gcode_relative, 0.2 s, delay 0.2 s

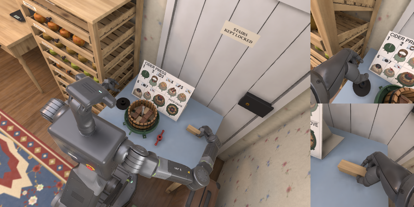R 514 -469 37, 3 44 -90, 100 -7 0, 20, tips 15 22 124, 16 72 125, 6 44 74, -10 40 66, -21 39 60. L 437 164 194, 49 -55 -67, -74 -67 0, 25, tips 15 -19 124, 15 -75 126, 7 -43 74, -10 -40 66, -21 -40 59. Base. Camera -195 -322 1225, 53 17 -83, 47 -87 13

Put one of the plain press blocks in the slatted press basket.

T1 G91 G1 X0.0 Y0.0 Z0.0 A0.0 B0.0 C0.0 S1.3
T1 M100 (thumb) 1.4 8.9 -2.5
T1 M100 (index) 1.6 -9.1 -3.5
T1 M100 (middle) 0.0 0.0 -1.0
T1 M100 (ring) 0.0 0.0 -1.0
T1 M100 (little) 0.0 0.0 -1.0
T2 G91 G1 X0.0 Y0.0 Z0.0 A0.0 B0.0 C0.0 S24.6
